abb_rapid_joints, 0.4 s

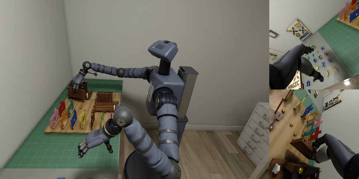R joints 70 36 -50 65 81 -72 -64, 703 -246 157, 34 -13 -93, 26 97 -4, 12, tips 16 32 124, 24 60 125, 6 59 125, -10 42 57, -22 42 51. L joints 7 62 35 121 70 -103 14, 407 455 246, 0 0 -100, -100 0 0, 96, tips 15 12 123, 21 -106 124, 4 -106 125, -13 -107 122, -28 -104 102. Torso joints 649. Base. Camera 305 902 784, -7 -88 -46, -100 4 7
T_ROB_R: MoveAbsJ [70.1,35.7,-49.8,64.6,81.4,-72.1,-63.8], vmax, fine, tool0;
T_ROB_R: g_MoveTo 12.3;
T_ROB_R: Set_thumb [16.2,32.2,123.8];
T_ROB_R: Set_index [23.6,60.2,124.6];
T_ROB_R: Set_middle [5.7,58.9,125.3];
T_ROB_R: Set_ring [-9.8,41.7,56.6];
T_ROB_R: Set_little [-21.8,41.7,51.5];
T_ROB_L: MoveAbsJ [6.5,62.3,35.3,121.1,70.3,-103.3,13.6], vmax, fine, tool0;
T_ROB_L: g_MoveTo 96.0;
T_ROB_L: Set_thumb [15.0,12.0,123.1];
T_ROB_L: Set_index [21.1,-105.6,124.2];
T_ROB_L: Set_middle [4.0,-106.2,125.3];
T_ROB_L: Set_ring [-12.6,-106.9,121.5];
T_ROB_L: Set_little [-28.1,-104.4,102.2];
Set_torso [648.9];
Set_base [0.0,0.0,0.0];

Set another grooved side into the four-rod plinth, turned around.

T_ROB_R: MoveAbsJ [68.1,40.9,-53.5,87.9,60.4,-71.8,-17.7], vmax, fine, tool0;
T_ROB_R: g_MoveTo 0.0;
T_ROB_R: Set_thumb [17.4,56.3,114.3];
T_ROB_R: Set_index [21.5,50.9,120.4];
T_ROB_R: Set_middle [5.3,43.9,117.6];
T_ROB_R: Set_ring [-10.6,42.4,55.9];
T_ROB_R: Set_little [-21.7,42.3,50.8];
T_ROB_L: MoveAbsJ [6.5,62.3,35.4,121.1,70.3,-103.3,13.5], vmax, fine, tool0;
